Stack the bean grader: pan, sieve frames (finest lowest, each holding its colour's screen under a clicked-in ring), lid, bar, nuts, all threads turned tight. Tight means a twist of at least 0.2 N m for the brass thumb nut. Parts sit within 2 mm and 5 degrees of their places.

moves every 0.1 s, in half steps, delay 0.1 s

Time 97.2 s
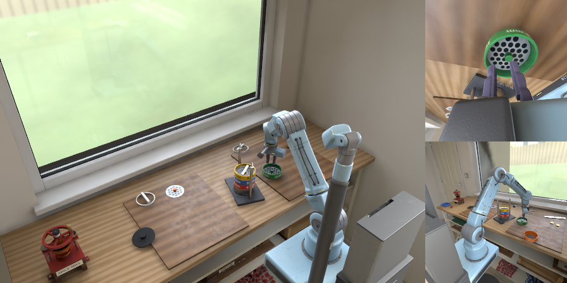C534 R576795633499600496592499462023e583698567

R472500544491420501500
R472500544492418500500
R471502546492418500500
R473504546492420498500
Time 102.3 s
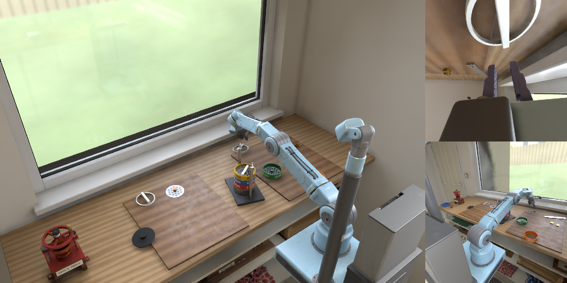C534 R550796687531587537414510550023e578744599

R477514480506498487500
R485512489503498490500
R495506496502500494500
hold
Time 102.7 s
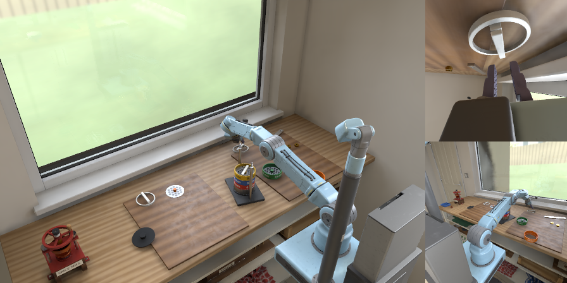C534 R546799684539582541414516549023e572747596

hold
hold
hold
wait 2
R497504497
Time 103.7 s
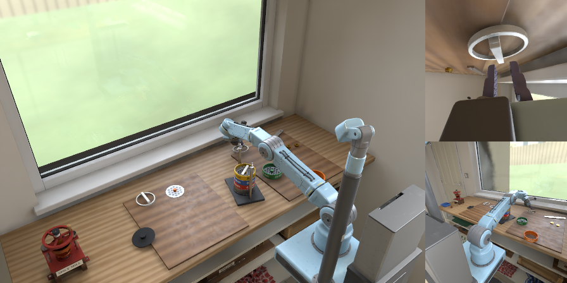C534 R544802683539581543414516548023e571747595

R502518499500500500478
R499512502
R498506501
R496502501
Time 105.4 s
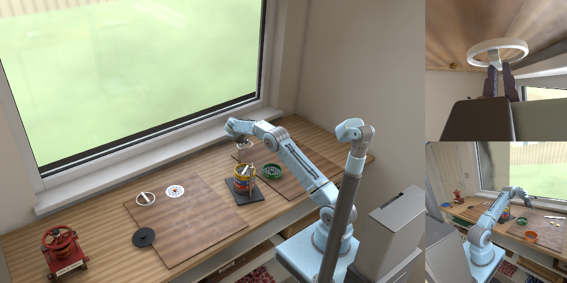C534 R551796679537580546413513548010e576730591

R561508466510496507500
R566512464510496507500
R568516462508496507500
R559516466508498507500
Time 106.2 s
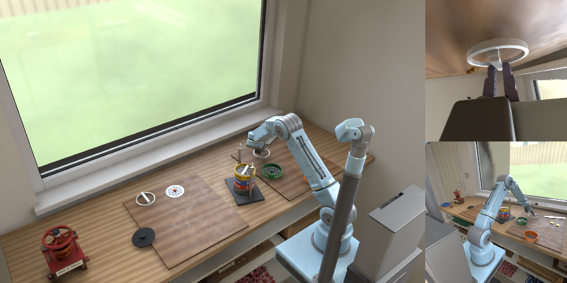C534 R573801666528577558410500544010e584708580

hold
R500510500
R500520500
R500520500
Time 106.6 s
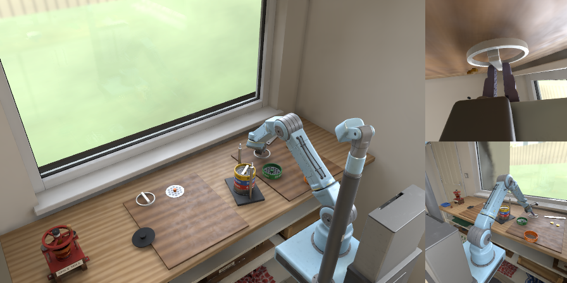C534 R573802666528577557410500544010e583708580

R500516500
hold
R500506500
hold
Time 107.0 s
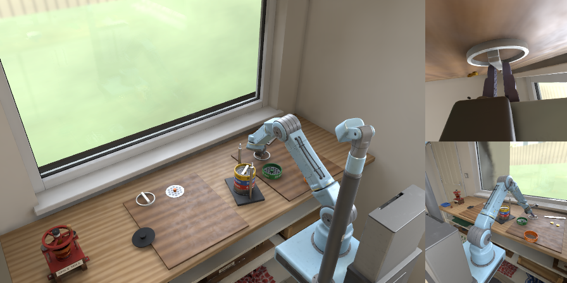C534 R573805666528577557410500544011e582710581

hold
R500502500
R500500500500500500511
hold
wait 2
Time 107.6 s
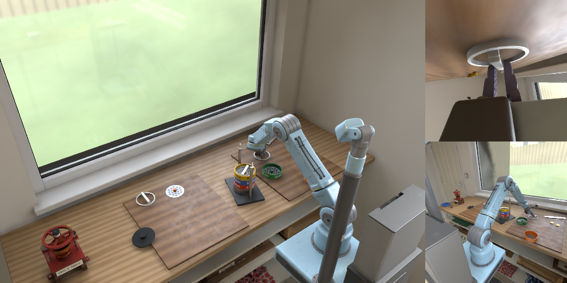C534 R573805666528577558410500544017e582710581

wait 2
R501498498
R502494499
R502478499
R502464501498500501500
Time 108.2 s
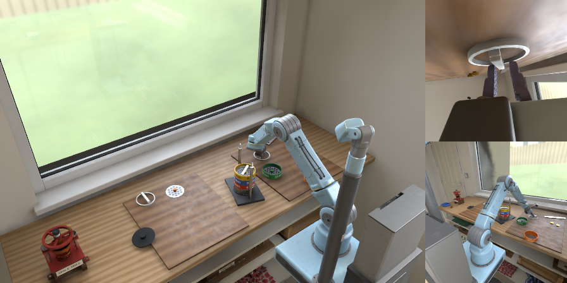C534 R574804666528577558410500544022e582710580

R500462500490500505500
R502468501481500509500
R501482502473500513500
R499492502468500515500
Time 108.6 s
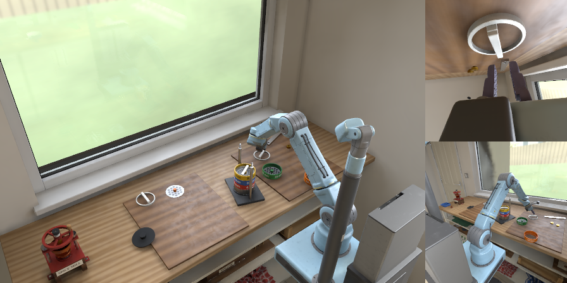C534 R574797666526582552410500544022e590705581

R500502500466500517500
R500506500466500517500
R499510502466500517500
R499512502466500517500
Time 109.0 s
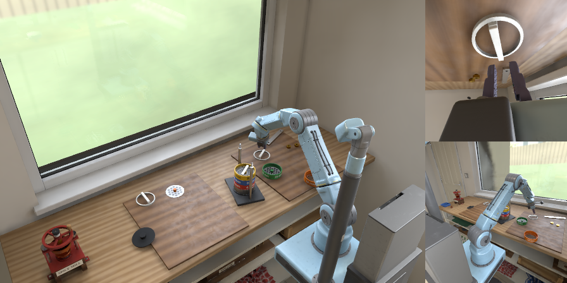C534 R574796666515594530410500544022e602707589

R502516501468500517500
R500520500470500516500
R500520500478500512500
R500514500486500506500
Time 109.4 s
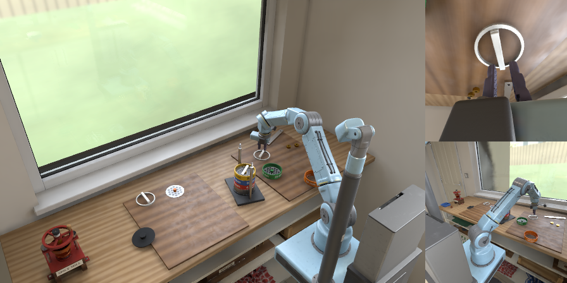C534 R574799666503600506410500544022e609715598

R502506501
hold
hold
hold
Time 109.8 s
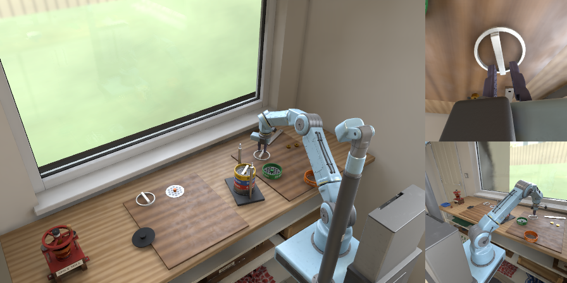C534 R574801666500600500410500544022e611718600

hold
hold
R500500500499500502500
hold
R500500500500500500500
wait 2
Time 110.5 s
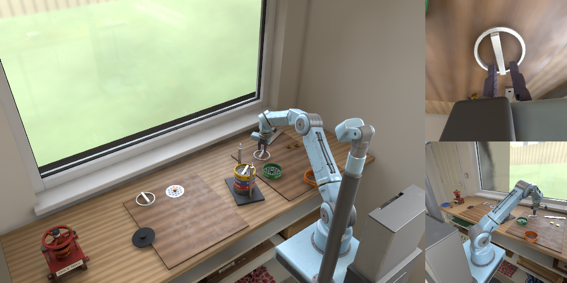C534 R574801666499600500410500544022e611718600

hold
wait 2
R497510495
R497518491
R498520493
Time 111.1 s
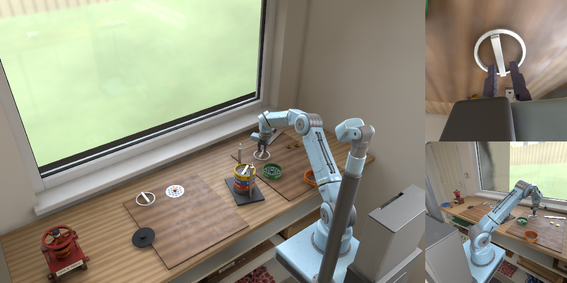C534 R574803666500600500410500544022e611718600

R499518498500502500478
R498512501
R496504501
R498500501
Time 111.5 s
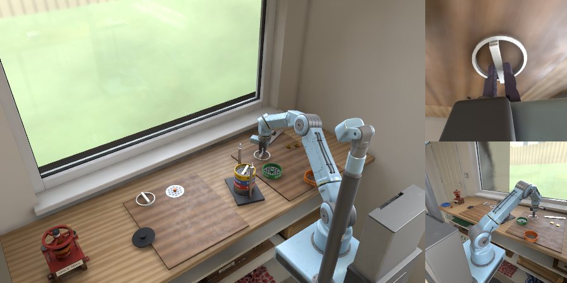C534 R573806665500600500411500545012e610719601

hold
hold
R501484498500504500500
R499468496500510500500
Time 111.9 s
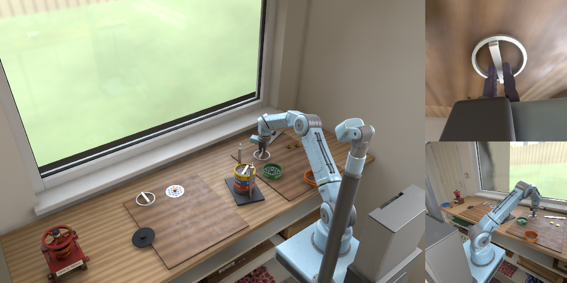C534 R573806665500600500411500545011e610719601

R501464490500520500500
R502472486500530500500
R505480483501538498500
R503486482501540498500
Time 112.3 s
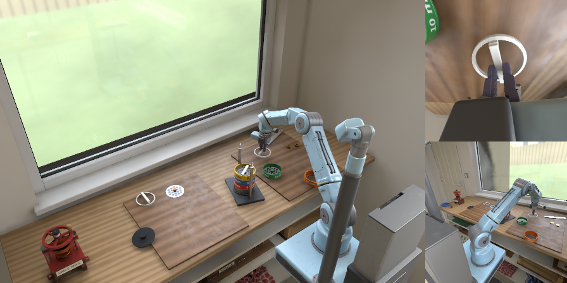C534 R573799663500600500420499561011e610715598

R503490482500538500500
R503490482500536500500
R503492482498538499500
R503492482500538500500
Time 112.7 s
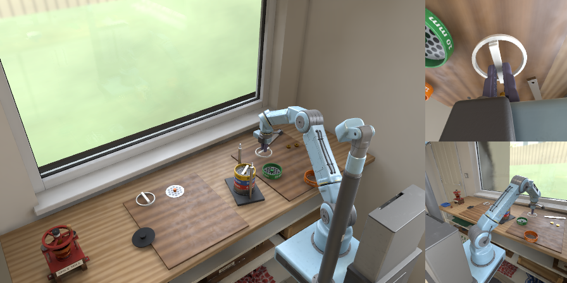C534 R574796659500600500441500581011e609710594

R503492482500538500500
R503490482500538500500
R503494482500538500500
R503494482500538500500
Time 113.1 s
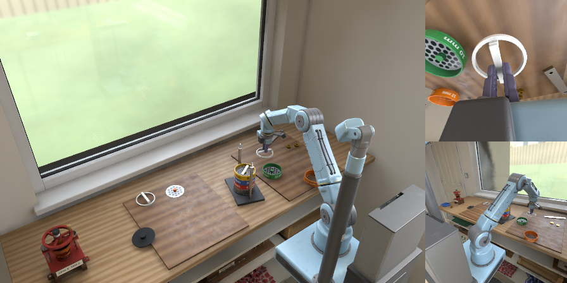C534 R575795655500600500468500595011e608706590

R501494482500538500500
R503496482498538499500
R503496482498538499500
R503496482501538498500
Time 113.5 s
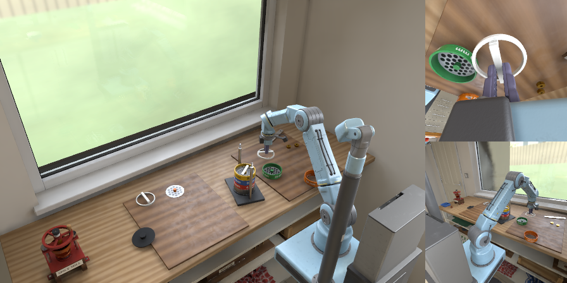C534 R576794651500600500496500600011e606703587

R501498482501538498500
R505500483500538500500
R503500482500538500500
R503498482500538500500
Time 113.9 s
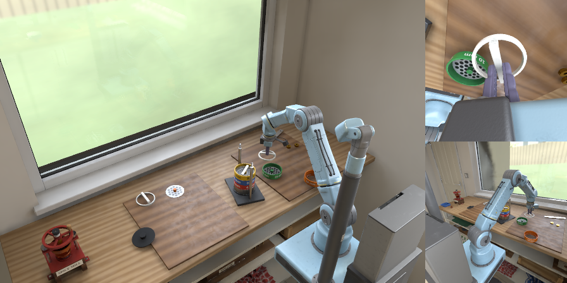C534 R576793647500600500525500597011e604700583

R503498484500538500500
R503498482500538500500
R503500482500538500500
R503500482500536500500
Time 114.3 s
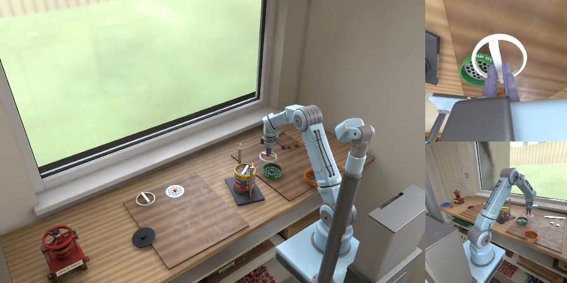C534 R577793643500600500552500585011e603698580

R503498482500536500500
R501498482500538500500
R503500484498538499500
R503500482498538499500
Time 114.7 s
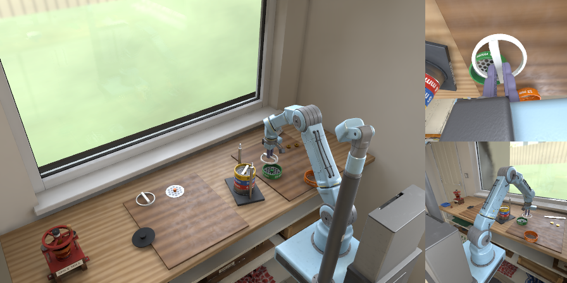C534 R577793639500600500574500567011e601695576

R503498482501538498500
R503498482501538498500
R503500482500538500500
R503500482500538500500
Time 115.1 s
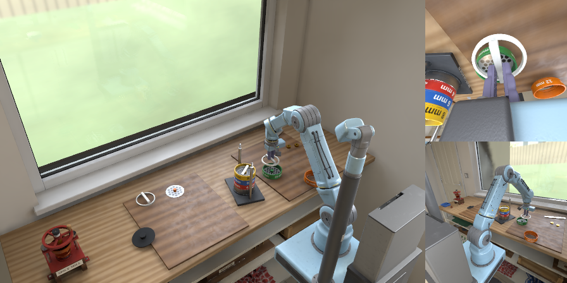C534 R578792636500600500590500543011e599694573

R503500482500538500500
R503500482500538500500
R503500482500538500500
R503500482500538500500
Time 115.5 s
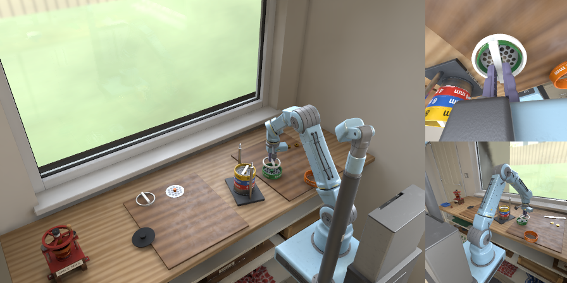C534 R579792632500600500599500514011e597692569

R503506484498536499500
R503510484498532499500
R502512488500524500500
R500506494500516500500
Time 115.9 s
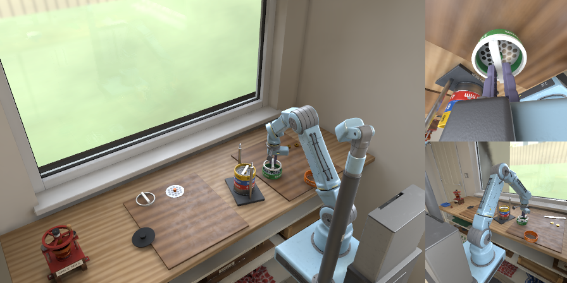C534 R579794628500600500599500488011e595691566

R501504498
R501502498500502500500
hold
hold
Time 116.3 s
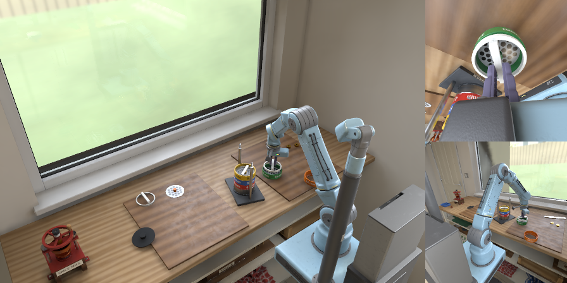C534 R579795627500600500599500483011e594691566

hold
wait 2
R499504498
R498510493
R499516496
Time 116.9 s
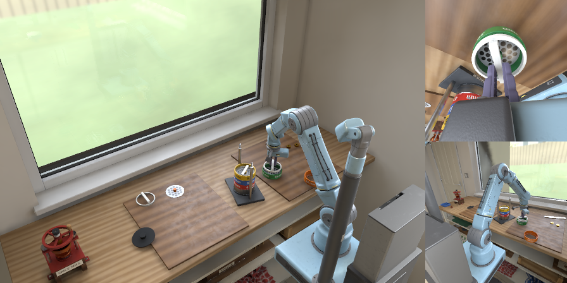C534 R579795627500600500599500483011e594691566

R501522498
R500528500
R500534500
R500528500
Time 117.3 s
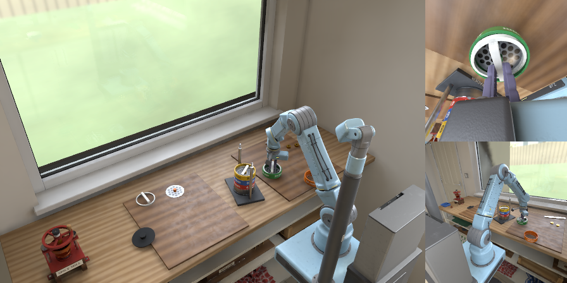C534 R579800626500600501599500483011e593693567

hold
hold
hold
R500512500
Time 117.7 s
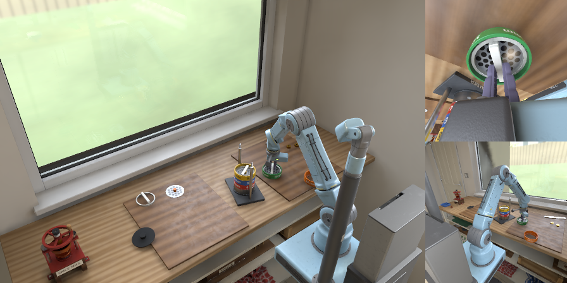C534 R579802626500600499599500483011e592694569

R500520500
R500526500
R501530498
hold
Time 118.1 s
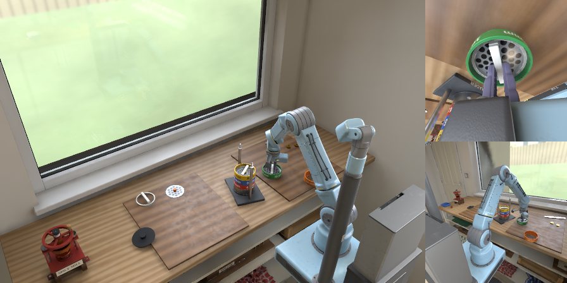C534 R579803627500600500599500483011e592695570

hold
R501518498
R501506498
R501492498
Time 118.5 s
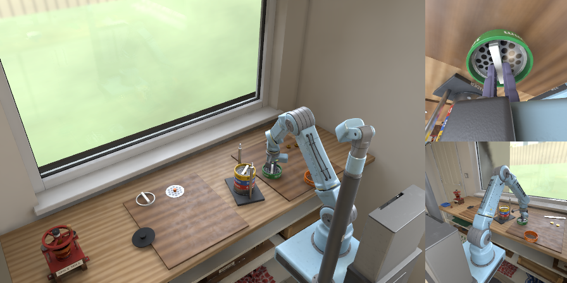C534 R579803627500600500599500483011e592695569

R501476498
R501468498
R500476500
R500488500
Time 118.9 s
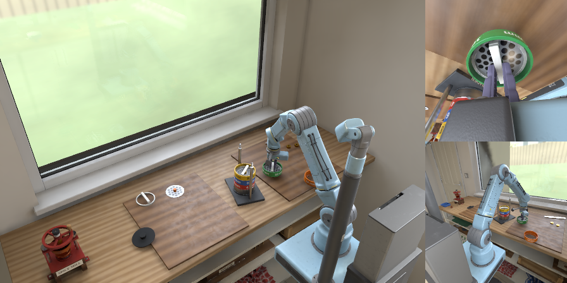C534 R579798626500600500599500483011e593693567

hold
hold
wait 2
R492486493500502500500
R483468486500504500500
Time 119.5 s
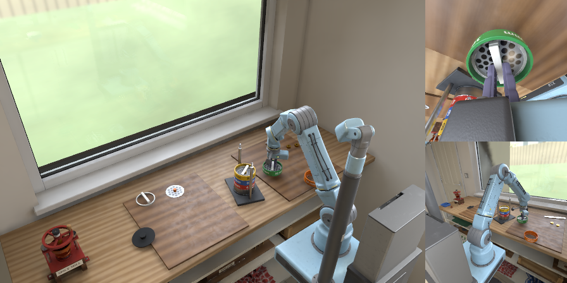C534 R579798626500600500599500483011e594692567

R474444477500506500500
R465430470500508500500
R461420465500510500500
R459420464500510500500
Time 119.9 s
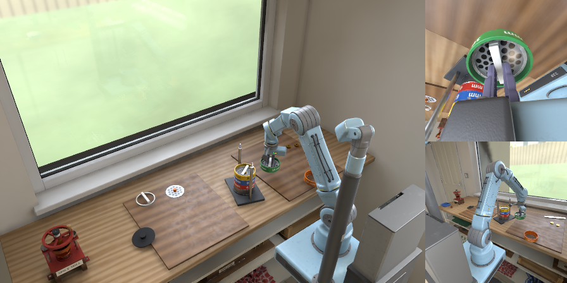C534 R574787622500600500598500479011e594687559

R457424462500510500500
R452432458500510500500
R442450451500514500500
R435470445498516499500
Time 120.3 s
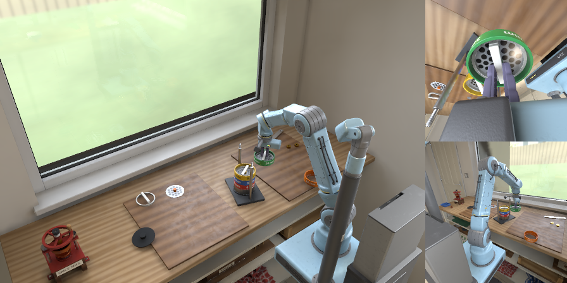C534 R564770613500600500596500471011e596682547

R436488443498514499500
R442500449500512500500
R462510467500510500500
R479516481500506500500
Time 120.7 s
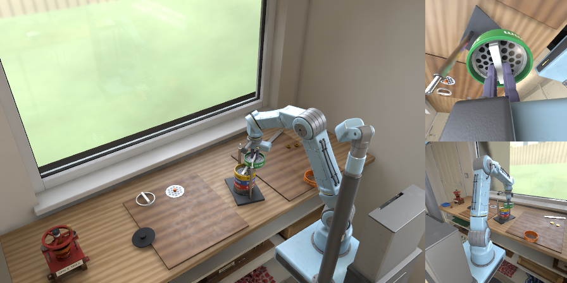C534 R550766602500600500592500461011e594681541

R492512493
R499504498
hold
hold
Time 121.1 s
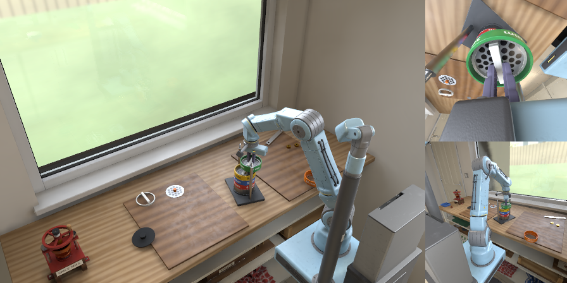C534 R547769599500600500591500458011e592682540

hold
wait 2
R487500496
R473502492
R467504490
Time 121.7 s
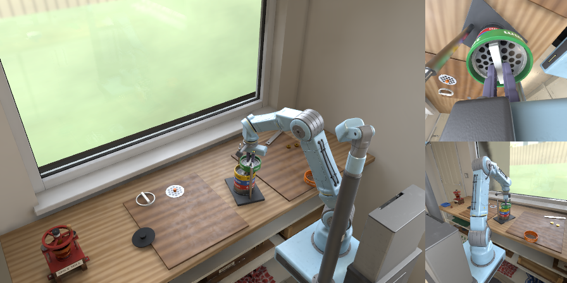C534 R546769599500600500591500458011e592682540

R475504492
R483506495
R492508498
R496506499
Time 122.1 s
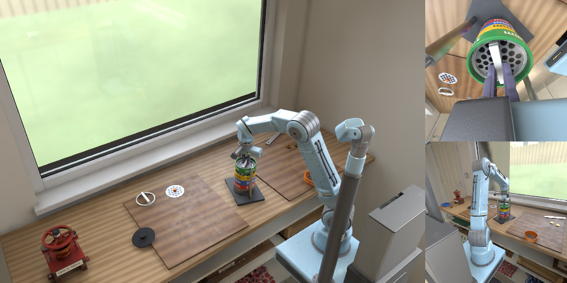C534 R541770597500600500591500458011e588683540

R499506498
R501510498
R500512500
R500508500
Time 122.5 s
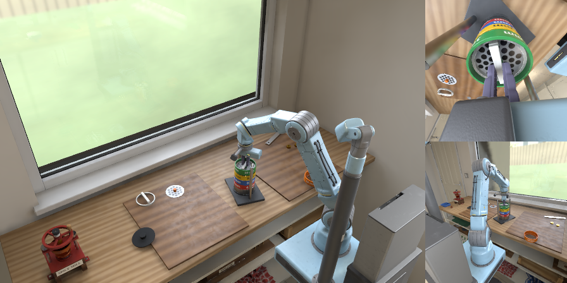C534 R541772597500600500591500458011e588684541

R501504498
R500504500
R500506500
R500504500
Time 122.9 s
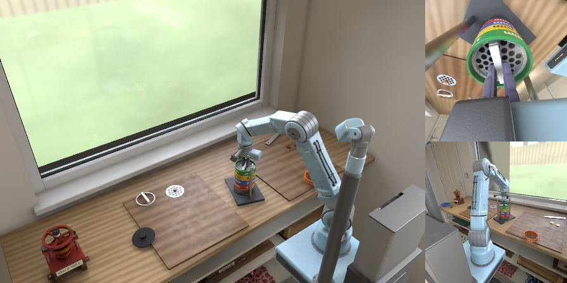C534 R541773597500600500591500458011e587684541

R500502500
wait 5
R500500500
R500500500500500500511
hold
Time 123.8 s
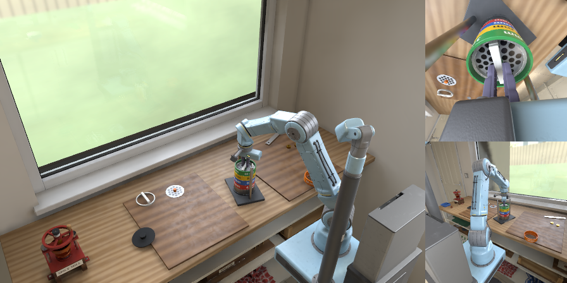C534 R541773597500600500591500458011e587684541

hold
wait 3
R498498501
R498494501
R497478503
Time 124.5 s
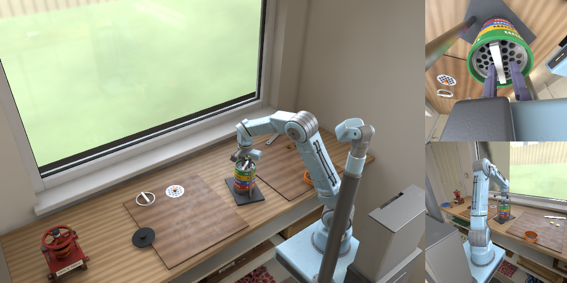C534 R540773597500600500591500458022e587684541

R498456508500500500504
R495432522
R491416537
R490414547
